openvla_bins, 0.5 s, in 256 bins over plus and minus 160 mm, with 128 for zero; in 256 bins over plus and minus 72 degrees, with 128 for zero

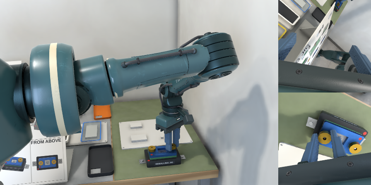R 113 178 973, 4 93 37, -74 28 -61, 25. L -472 -87 875, 76 59 28, 41 -10 -91, 110. Base. Camera 1435, -4 -93 -37

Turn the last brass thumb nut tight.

128 128 128 123 35 91 92 128 128 128 128 128 128 255 128 128 128
